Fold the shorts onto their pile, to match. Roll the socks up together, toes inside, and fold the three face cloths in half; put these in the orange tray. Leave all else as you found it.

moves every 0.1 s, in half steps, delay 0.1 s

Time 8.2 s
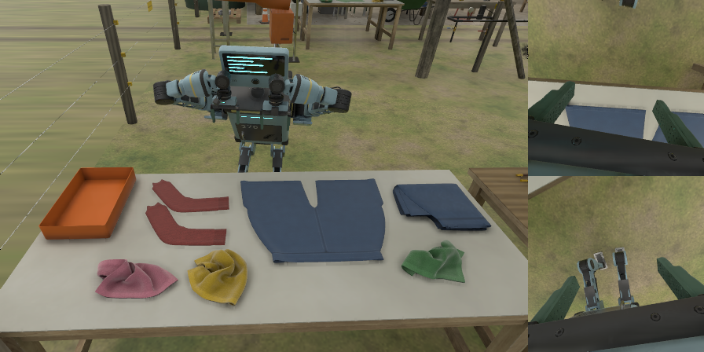C536 R454691624500600501401500511110e379657633 L513685598500600500599500489110e587653607

hold
R478504500500498500500 L524506499500498500500
R446510500500496500500 L562514499500496500500
R425516498500496500500 L587520501500496500500
R421516498500496500500e439538551 L593522500500496500500e583530537
R421516498500494500500e446534556 L591522500500494500500
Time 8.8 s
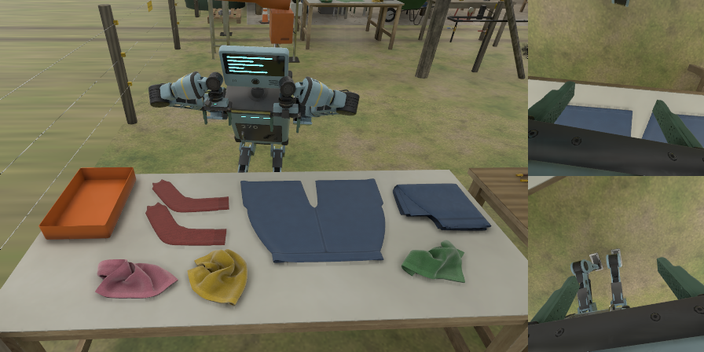C536 R439694624501600501400501508110e368664642 L529689598499600500600501492110e602659613

R419516499500494502500 L591520500500494498500
R419516499500496502500 L591522500500494498500
R421514498500496502500 L591522500
R421514498500494502500 L591520500502496500500
R421514498500494500500 L591520500502494500500e557536558
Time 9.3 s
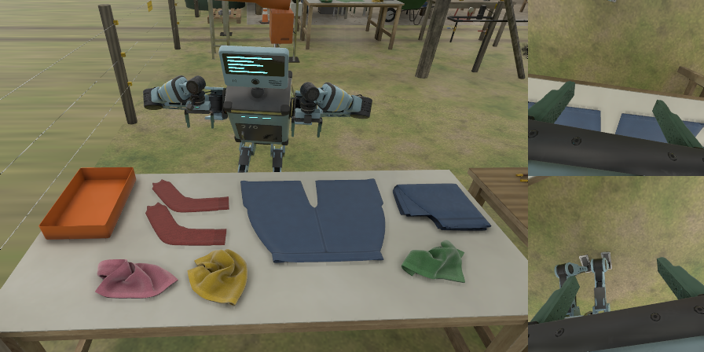C536 R420698623500600501400500503110e357673654 L552694598499600500600501496110e617668623

R419516499498496500500 L593522500500494498500e551532563
R421516498498496502500 L591522500500494498500
R421516498500496502500 L591522500500494498500
R421516498500494500500e486520560 L591520500500494500500
R419516499500494500500e490512559 L591520500
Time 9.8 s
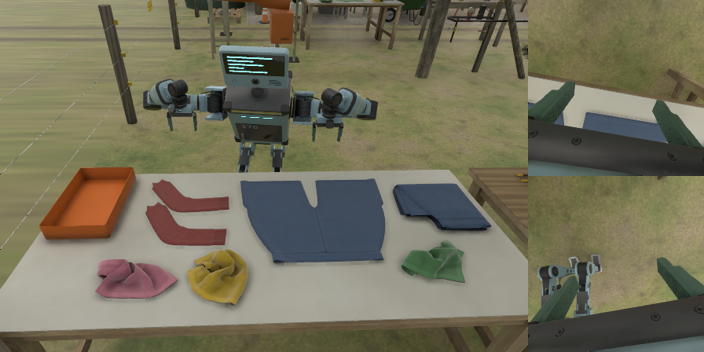C536 R395703623501600500400501498110e349683675 L579701598499600500600501502110e633680643

R421514498e494510555 L591522500500496498500
R429514498500496502500e497512543 L582520499500494498500e518522554
R437512499500494502500e499514532 L572518500e513516547
R443510498e499510528 L552514498500498500500e509514529
R462508498500498500500 L524508497500498500500e503508512
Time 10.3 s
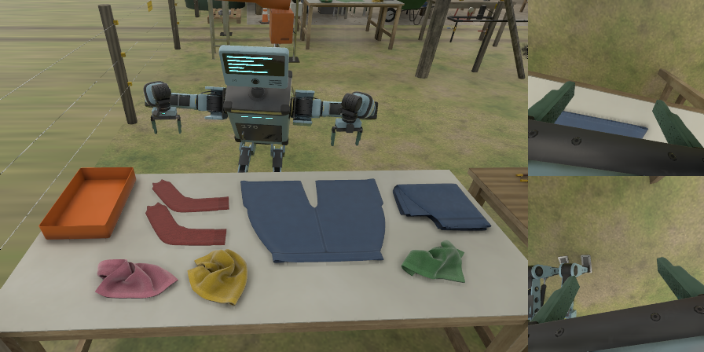C536 R376706623500600501400500494110e348686686 L600706598500600500600500506110e638686656

Le500502502
hold
hold
hold
hold
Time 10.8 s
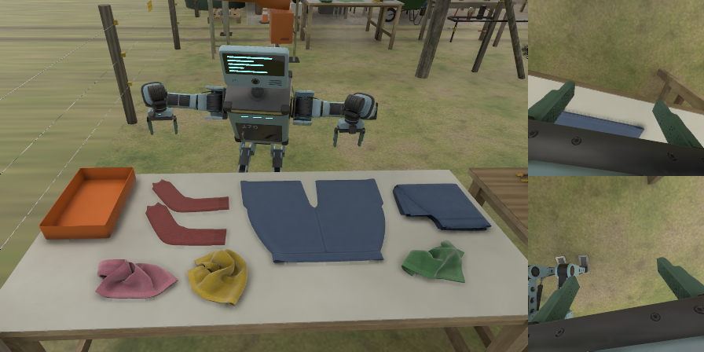C536 R374707622500600500400500493110e348686686 L601706597500600500600500506110e638687656

hold
R500502498 L498502498
Re500492502 Le500492504
hold
Re501484508 Le501486510
Re501480510 Le501482510
Re501476510 Le501478512
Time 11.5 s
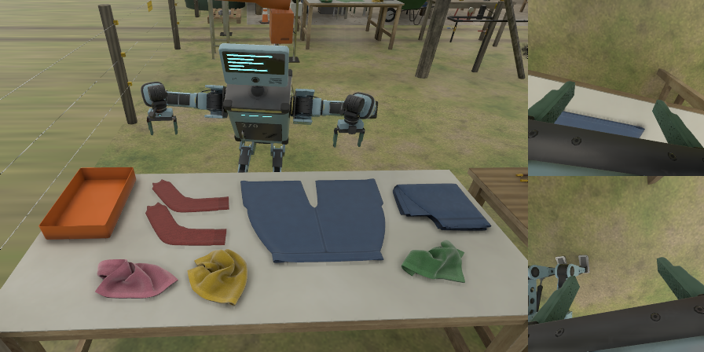C536 R374707622500600501400500493110e348683688 L600706597500600500600500506110e638683657

Re501476510 Le501478512
R502502500e501474510 L500502500e501476512
Re501472510 Le501474512
Re501470510 Le501472512
Re501468510 Le501470512
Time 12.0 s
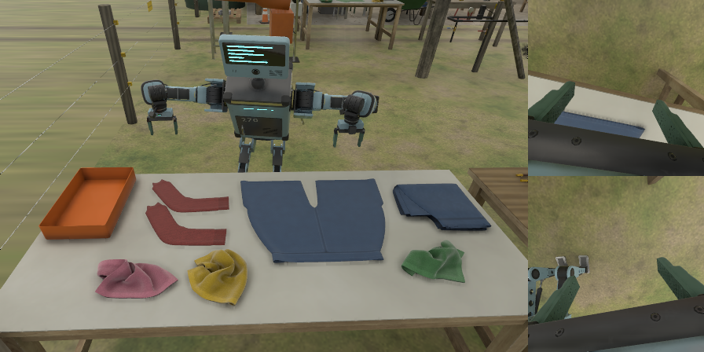C536 R375707622500600501400500493110e348676691 L600706597500600500600500506110e639676660

Re501468510 Le501468512
Re501468510 Le501468510
Re501468508 L500500500e501468510
Re501466506 Le501466508
Re501464506 Le501466508
